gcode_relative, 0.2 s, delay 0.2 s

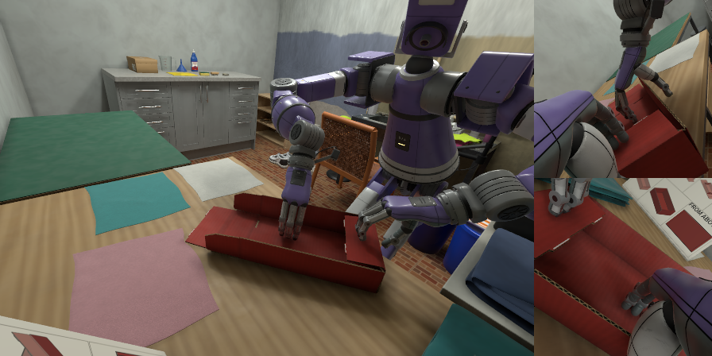R 553 37 19, -2 -3 -100, 76 65 -3, 85, tips 15 -3 124, 21 96 126, 4 97 125, -13 97 122. L 482 205 69, 23 -26 -94, -62 71 -34, 45, tips 15 -17 125, 21 -77 125, 4 -77 126, -12 -77 122. Base. Camera 936 391 406, -54 -70 -46, -81 58 8

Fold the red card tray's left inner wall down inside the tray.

T1 G91 G1 X0.0 Y0.0 Z0.0 A0.0 B0.0 C0.0 S84.3
T2 G91 G1 X-3.1 Y3.2 Z2.8 A-3.2 B-3.0 C0.1 S45.2
